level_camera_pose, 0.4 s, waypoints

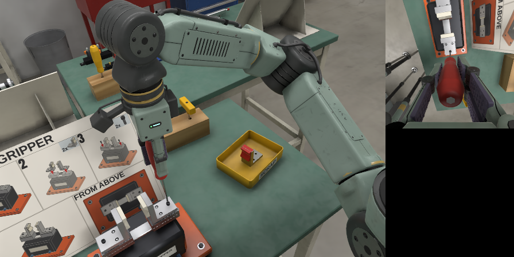R -96 401 361, -1 100 0, -40 0 92, 26. Base. Camera 697, -5 67 74, 100 8 0
R476600340499600500460500592026 B500500500

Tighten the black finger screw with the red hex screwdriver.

R476603340499600500471500596019
